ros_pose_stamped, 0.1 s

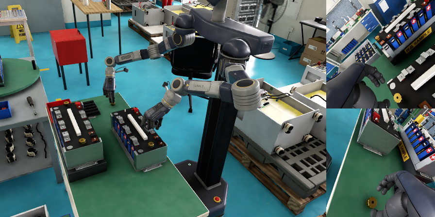R 449 -421 53, 0 0 -100, 40 92 0, 40, tips 15 19 125, 24 74 125, 7 74 125, -10 40 66, -22 39 60. L 447 167 230, 3 0 -100, -100 9 -3, 35, tips 15 -22 124, 24 -72 125, 6 -72 125, -10 -41 65, -22 -39 59. Base. Camera 869 1010 962, -41 -73 -55, -89 46 6
right_pose: {position: {x: 0.4488, y: -0.4214, z: 0.0532}, orientation: {x: 0.205, y: 0.979, z: 0.001, w: 0.002}}
right_gripper: {position: 0.0400}
right_thumb: {thumb_x: 0.0148, thumb_y: 0.0194, thumb_z: 0.1247}
right_index: {index_x: 0.0235, index_y: 0.0744, index_z: 0.1252}
right_middle: {middle_x: 0.0065, middle_y: 0.0744, middle_z: 0.1254}
right_ring: {ring_x: -0.0099, ring_y: 0.0399, ring_z: 0.0660}
right_little: {little_x: -0.0217, little_y: 0.0388, little_z: 0.0599}
left_pose: {position: {x: 0.4470, y: 0.1674, z: 0.2299}, orientation: {x: -0.673, y: 0.740, z: -0.008, w: 0.011}}
left_gripper: {position: 0.0350}
left_thumb: {thumb_x: 0.0146, thumb_y: -0.0220, thumb_z: 0.1240}
left_index: {index_x: 0.0239, index_y: -0.0719, index_z: 0.1251}
left_middle: {middle_x: 0.0058, middle_y: -0.0722, middle_z: 0.1254}
left_ring: {ring_x: -0.0096, ring_y: -0.0407, ring_z: 0.0655}
left_little: {little_x: -0.0217, little_y: -0.0393, little_z: 0.0592}
base: {forward: 0.0000, left: 0.0000, turn_left: 0.000}

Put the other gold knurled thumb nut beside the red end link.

right_pose: {position: {x: 0.4490, y: -0.4208, z: 0.0323}, orientation: {x: 0.205, y: 0.979, z: -0.002, w: -0.001}}
right_thumb: {thumb_x: 0.0149, thumb_y: 0.0193, thumb_z: 0.1247}
right_middle: {middle_x: 0.0065, middle_y: 0.0739, middle_z: 0.1254}
right_ring: {ring_x: -0.0100, ring_y: 0.0400, ring_z: 0.0657}
right_little: {little_x: -0.0215, little_y: 0.0387, little_z: 0.0600}
left_pose: {position: {x: 0.4470, y: 0.1673, z: 0.2299}, orientation: {x: -0.673, y: 0.740, z: -0.008, w: 0.011}}
left_gripper: {position: 0.0353}
left_thumb: {thumb_x: 0.0148, thumb_y: -0.0219, thumb_z: 0.1240}
left_index: {index_x: 0.0239, index_y: -0.0721, index_z: 0.1252}
left_middle: {middle_x: 0.0058, middle_y: -0.0723, middle_z: 0.1254}
left_ring: {ring_x: -0.0096, ring_y: -0.0407, ring_z: 0.0656}
left_little: {little_x: -0.0214, little_y: -0.0395, little_z: 0.0592}
base: {forward: 0.0000, left: 0.0001, turn_left: 0.000}
